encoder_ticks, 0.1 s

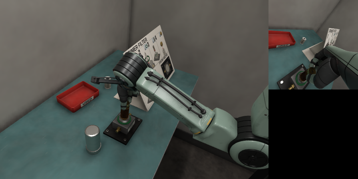R joints 9 -4 117 -36 -99 63, 448 -172 147, -1 0 -100, 14 -99 0, 20, tips 24 35 148, 32 75 150, 7 74 149, -13 50 69. Torso joints 825. Camera 326 337 636, 14 -77 -63, -96 -25 9
2151,2002,3375,1642,923,2762,20,24,35,148,32,75,150,7,74,149,-13,50,69,825

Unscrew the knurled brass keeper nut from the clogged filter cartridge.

2197,1953,3423,1732,1050,2569,5,25,77,130,28,54,142,7,56,140,-13,52,68,825
